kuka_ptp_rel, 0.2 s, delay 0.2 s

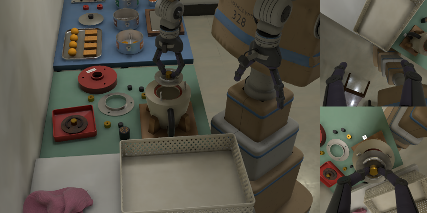R joints 119 16 -111 116 -67 19 73, 330 -144 229, -1 -1 -100, -45 90 0, 16, tips 0 -16 146, 0 16 146. L joints 149 27 -119 114 -70 46 -98, 332 224 381, 0 0 -100, 0 -100 0, 126, tips 0 75 146, 0 -74 147. Torso joints 480. Base. Camera 1102 774 1103, -47 -59 -65, -78 63 0

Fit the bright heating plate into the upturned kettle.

R: PTP_REL {A1 -0.05, A2 -0.04, A3 -0.02, A4 -0.01, A5 0.02, A6 -0.06, A7 0.02}
R: GRIP(1.7)
